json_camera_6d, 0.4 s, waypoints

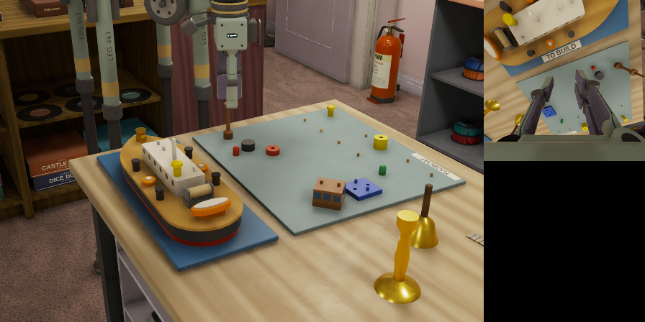R -21 -124 1113, 0 89 45, -11 -45 89, 38. Base. Camera 587, 0 -89 -46
{"arm": {"position": [-0.021, -0.124, 1.113], "rotation": [-0.994, 0.051, -0.094, -0.107, -0.447, 0.888], "gripper": 0.038}, "base": [0.000, 0.000, 0.000]}

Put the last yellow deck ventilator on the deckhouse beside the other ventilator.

{"arm": {"position": [0.068, -0.160, 1.231], "rotation": [-0.994, 0.051, -0.095, -0.108, -0.456, 0.884], "gripper": 0.038}, "base": [0.000, 0.000, 0.000]}
